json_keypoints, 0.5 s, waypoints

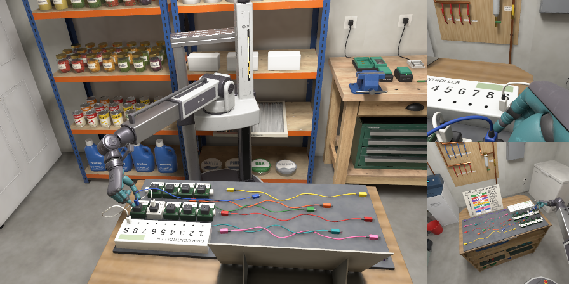R 776 -369 81, 22 56 -80, 94 -35 1, 9, tips 15 28 122, 15 68 123, 7 34 81, -9 30 73, -18 31 64. Base. Camera 1762 -113 925, -84 4 -54, 9 99 -7
{"arm": {"points": [749.7, -435.3, 177.5, 762.5, -363.6, 81.1, 789.5, -373.6, 81.5], "thumb": [15.3, 27.7, 121.5], "index": [15.2, 68.4, 122.8], "middle": [6.9, 34.4, 80.9], "ring": [-8.7, 29.8, 73.4], "little": [-17.7, 31.3, 64.1]}, "base": [0.0, 0.0, 0.000]}

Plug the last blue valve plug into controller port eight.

{"arm": {"points": [745.6, -439.1, 205.8, 762.3, -368.8, 109.4, 781.7, -376.0, 109.7], "thumb": [15.3, 31.8, 121.1], "index": [15.5, 63.7, 122.3], "middle": [5.9, 36.7, 87.1], "ring": [-8.7, 31.3, 77.7], "little": [-17.9, 32.5, 71.0]}, "base": [-0.1, -0.2, 0.000]}
